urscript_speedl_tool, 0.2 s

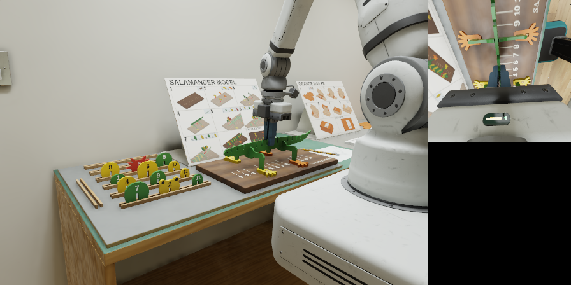R 173 198 834, 0 100 1, 61 1 -79, 4. Base. Camera 293, 1 24 97, 100 -2 0

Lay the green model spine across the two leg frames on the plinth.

speedl(in_tool([-0.001, 0.001, 0.029, 0.00, 0.00, 0.00]), a=5)
rq_move(254)
set_base([0.000, 0.000, 0.00])
